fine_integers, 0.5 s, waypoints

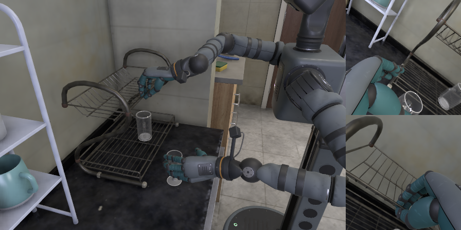R 558 137 289, 47 0 -88, 88 1 47, 0, tips 15 40 123, 21 50 124, 4 53 125, -12 54 122, -27 50 109. L 385 267 158, 60 -72 -34, -77 -64 0, 95, tips 15 9 124, 21 -101 126, 4 -102 125, -13 -103 122, -28 -102 104. Camera 242 856 631, 25 -84 -48, -96 -28 0
55757,13749,28894,19348,19528,4853,0,1532,3998,12348,2101,5014,12379,393,5323,12524,-1221,5393,12173,-2718,5019,10933,38502,26667,15816,20299,-9467,14194,9517,1506,875,12409,2110,-10052,12592,396,-10233,12550,-1271,-10304,12203,-2774,-10194,10361

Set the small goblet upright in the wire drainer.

55726,13823,28951,19391,19546,4884,48,1473,5397,11779,1996,4573,12253,430,5018,12399,-1168,4974,12033,-2709,5015,10934,41043,23812,10481,20303,-9466,14199,8499,1506,375,12509,2105,-9709,12518,398,-9540,12546,-1266,-9699,12200,-2774,-9794,10561
